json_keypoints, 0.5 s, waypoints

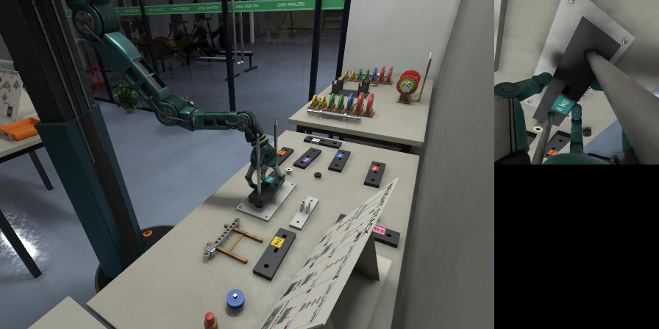R 585 -121 60, -2 1 -100, -86 51 2, 62, tips 0 -52 152, 29 17 149, -28 16 149. Base. Camera 566 -950 636, -4 86 -51, 100 2 -4
{"arm": {"points": [587.0, -122.8, 179.6, 620.2, -141.8, 58.7, 549.8, -100.5, 60.4], "thumb": [0.0, -51.7, 151.6], "index": [28.9, 16.7, 149.2], "middle": [-28.0, 16.1, 149.4]}, "base": [0.0, 0.0, 0.000]}

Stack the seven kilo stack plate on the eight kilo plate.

{"arm": {"points": [585.1, -122.1, 177.6, 630.8, -148.2, 56.5, 535.9, -92.6, 58.7], "thumb": [0.0, -62.6, 151.9], "index": [42.3, 24.3, 151.5], "middle": [-40.9, 23.6, 151.5]}, "base": [0.1, 0.0, -0.001]}
